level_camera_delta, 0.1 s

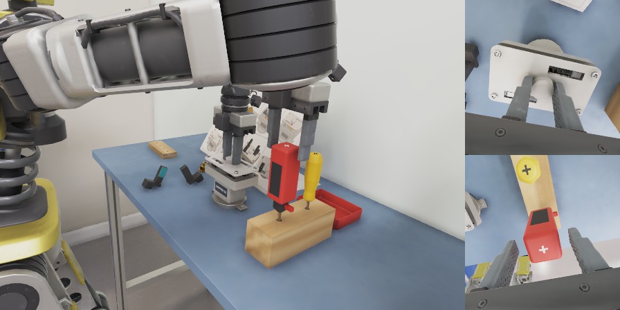R 110 184 551, 0 100 0, 61 0 -80, 66. L 14 285 750, 0 100 0, 59 0 -80, 27. Base. Camera 1256, 2 35 94, 100 -6 0

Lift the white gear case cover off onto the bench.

R500471500500501500500 L498481500500500500490
